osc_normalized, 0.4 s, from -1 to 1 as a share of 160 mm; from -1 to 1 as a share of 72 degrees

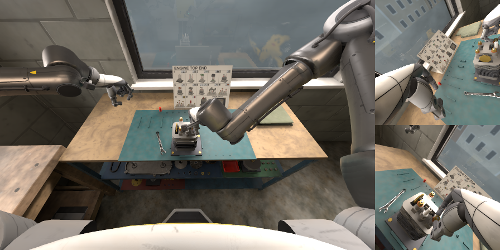R 494 -30 211, 3 0 -100, 97 25 3, 4, tips 17 36 121, 19 66 123, 7 47 76, -11 43 68. L 581 286 297, 0 0 -100, -81 58 0, 13, tips 16 -30 123, 18 -72 124, 7 -47 80, -11 -44 71. Base. Head 0 50. Camera 133 1 669, 64 0 -77, 0 -100 0

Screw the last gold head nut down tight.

[-0.001, 0.002, 0.000, -0.001, -0.004, 0.127, 1.00, 0.000, 0.047, -0.013, 0.006, -0.052, -0.015, 0.000, 0.002, -0.021, 0.000, 0.002, -0.018, 0.000, -0.002, 0.000, 0.000, 0.000, 0.000, 0.75, 0.000, 0.000, 0.000, 0.000, 0.000, 0.000, 0.000, 0.000, 0.000, 0.000, 0.000, 0.000, 0.000, 0.000, 0.000, 0.000, 0.000]
